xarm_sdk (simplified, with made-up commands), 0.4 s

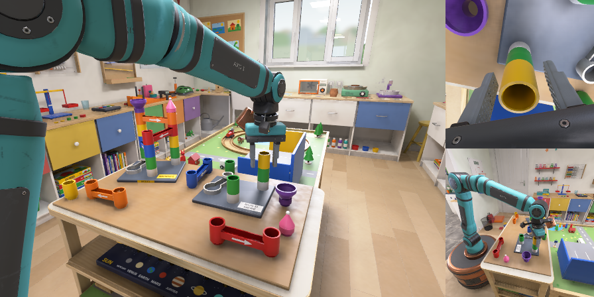R 760 132 867, 0 0 -100, -76 64 0, 56. Camera 221 -291 1151, 63 71 -33, 75 -67 -2
arm.set_servo_cartesian([760.0, 131.6, 867.2, -179.9, 0.1, -130.1])
arm.set_gripper_position(430)

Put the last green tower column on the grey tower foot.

arm.set_servo_cartesian([770.4, 140.8, 892.8, -179.9, 0.0, -131.9])
